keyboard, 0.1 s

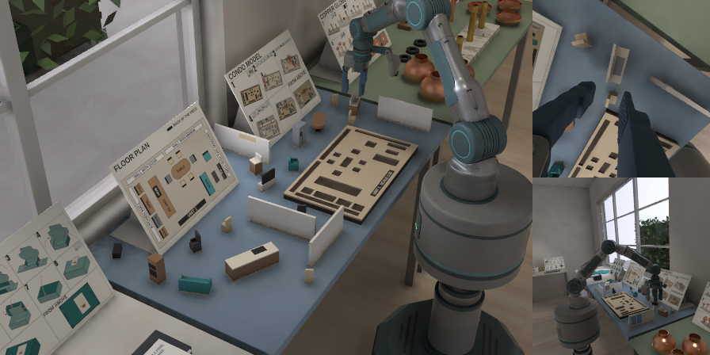R 324 1349 2408, 0 100 -1, 95 0 -31, 41. Base. Camera 1463, 0 58 81, 100 1 0

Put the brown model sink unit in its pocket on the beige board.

> d2 w7
